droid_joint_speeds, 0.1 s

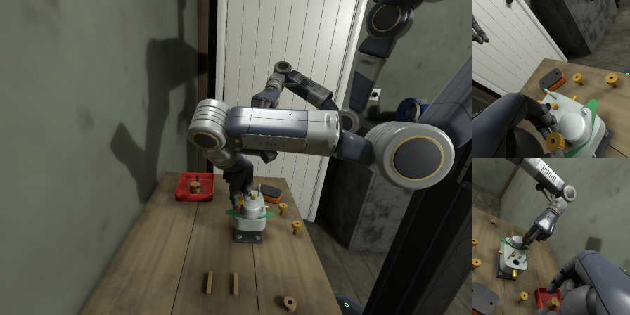R joints 42 12 -3 100 60 -110 -76, 396 -257 227, 16 27 -95, 48 82 31, 10, tips 15 29 125, 15 65 125, 6 43 74, -10 40 66, -21 39 59. L joints -2 41 -16 47 47 -96 -103, 490 37 115, 0 0 -100, 48 88 0, 18, tips 14 -31 124, 24 -63 125, 6 -64 125, -10 -43 56, -22 -42 51. Torso joints 784. Base. Camera 534 518 430, -6 -92 -39, -100 4 6

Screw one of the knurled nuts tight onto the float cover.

[0.00, 0.00, 0.00, 0.00, 0.00, 0.00, 0.00, 0.89, 0.000, 0.000, 0.000, 0.000, 0.000, 0.000, 0.000, 0.000, 0.000, 0.000, 0.000, 0.000, 0.000, 0.000, 0.000, -0.03, 0.09, -0.02, -0.15, 0.01, -0.04, -0.15, 0.83, 0.000, 0.046, 0.009, 0.005, -0.036, 0.005, 0.000, -0.021, 0.005, 0.000, 0.000, 0.000, 0.000, 0.000, 0.000, 0.000, 0.000, 0.000, 0.00]
